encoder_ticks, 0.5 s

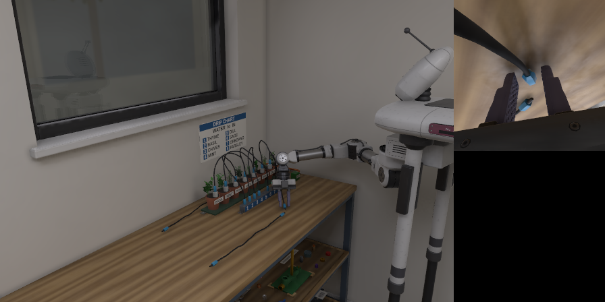R joints 40 90 -97 92 116 -83 87, 713 116 879, -33 28 -90, -62 -78 -1, 29. Torso joints 650. Base. Camera -434 1386 1660, 75 -60 -28, -63 -77 -3
2502,3074,940,3089,3366,1106,3034,29,650,0,0,2048

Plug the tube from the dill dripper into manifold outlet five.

2500,3077,938,3090,3364,1105,3038,0,650,0,0,2048
